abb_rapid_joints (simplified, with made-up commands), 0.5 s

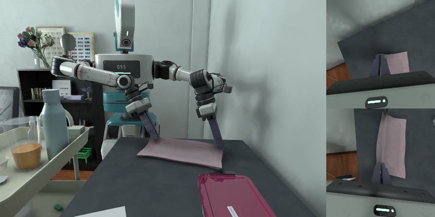R joints 93 -4 -102 82 -93 49 14, 438 214 793, 14 48 -87, 96 -27 0, 4. L joints 64 60 -59 93 57 -101 -81, 503 465 793, 10 33 -94, 96 -27 1, 4. Torso joints 239. Camera 1139 283 1072, -97 -5 -22, -5 100 1
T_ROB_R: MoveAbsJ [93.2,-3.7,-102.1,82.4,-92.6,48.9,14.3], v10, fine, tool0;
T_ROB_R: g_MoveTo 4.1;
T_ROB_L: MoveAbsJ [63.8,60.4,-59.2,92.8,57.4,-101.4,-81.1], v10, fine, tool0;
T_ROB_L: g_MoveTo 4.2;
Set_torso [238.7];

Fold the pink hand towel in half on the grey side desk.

T_ROB_R: MoveAbsJ [93.5,-4.3,-103.3,83.1,-93.0,47.9,15.8], v20, fine, tool0;
T_ROB_R: g_MoveTo 0.0;
T_ROB_L: MoveAbsJ [62.6,61.6,-59.2,94.0,57.8,-100.7,-80.5], v20, fine, tool0;
T_ROB_L: g_MoveTo 0.0;
